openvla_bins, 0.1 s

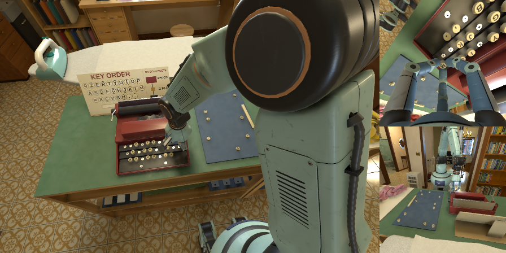R -41 63 691, -1 50 87, -45 -78 44, 13, tips 0 -14 146, 13 7 146, -12 7 147. Base. Head -8 56. Camera 1515, 0 -56 -83

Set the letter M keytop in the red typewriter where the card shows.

127 131 131 128 129 130 0 128 128 128 128 128 128 128 128 128 128 128 128 128 128
